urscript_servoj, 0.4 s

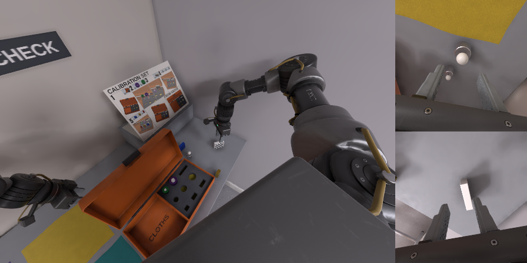R joints 96 51 -122 103 -62 -2 64, 478 -393 114, 0 0 -100, 97 -23 0, 40. L joints 89 49 -111 107 -54 -5 -99, 504 286 117, 11 -24 -97, 90 44 0, 56. Torso joints 861. Base. Head -30 48. Camera 119 -40 706, 58 -33 -74, -50 -87 0
servoj([1.6788, 0.8889, -2.1327, 1.8020, -1.0882, -0.0374, 1.1114]) # right
rq_move(162) # right
servoj([1.5493, 0.8538, -1.9435, 1.8623, -0.9368, -0.0838, -1.7220]) # left
rq_move(125) # left
set_torso([0.861])
set_base([0.000, 0.000, 0.0000])
set_head([-0.5223, 0.8362])

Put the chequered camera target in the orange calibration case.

servoj([1.6742, 0.8980, -2.1419, 1.7516, -1.0758, -0.0185, 1.0450]) # right
servoj([1.5561, 0.8555, -1.9416, 1.8683, -0.9438, -0.0804, -1.7161]) # left
set_torso([0.858])
set_base([0.000, 0.000, -0.0005])
